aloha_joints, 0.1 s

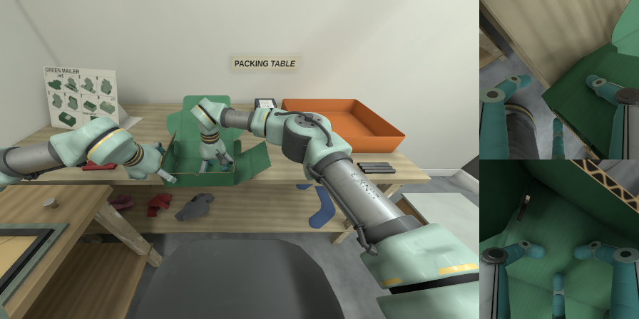R joints 93 -7 -96 59 -116 103 122, 545 98 3, 0 1 -100, -2 100 1, 47, tips 0 -31 133, 27 17 132, -28 15 133. L joints 89 59 -80 133 -149 108 34, 480 267 75, 52 2 -86, 85 -7 52, 96, tips 0 55 147, 49 -28 147, -48 -30 146. Torso joints 196. Base. Head 0 42. Camera 106 3 458, 74 0 -67, 0 -100 0
[1.554, 1.038, -1.401, 2.324, -2.604, 1.886, 0.600, 0.68, 0.000, 0.055, 0.147, 0.049, -0.028, 0.147, -0.048, -0.030, 0.146, 1.625, -0.117, -1.683, 1.027, -2.025, 1.796, 2.126, 0.33, 0.000, -0.031, 0.133, 0.027, 0.017, 0.132, -0.028, 0.015, 0.133, 0.196, 0.000, 0.000, 0.000, -0.001, 0.735]

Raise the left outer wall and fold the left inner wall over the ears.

[1.596, 0.992, -1.449, 2.209, -2.498, 1.860, 0.335, 0.67, 0.000, 0.055, 0.147, 0.049, -0.028, 0.147, -0.050, -0.024, 0.147, 1.609, -0.120, -1.689, 1.020, -2.026, 1.788, 2.122, 0.34, 0.000, -0.030, 0.134, 0.030, 0.017, 0.135, -0.027, 0.015, 0.135, 0.195, 0.000, 0.000, 0.000, 0.002, 0.735]
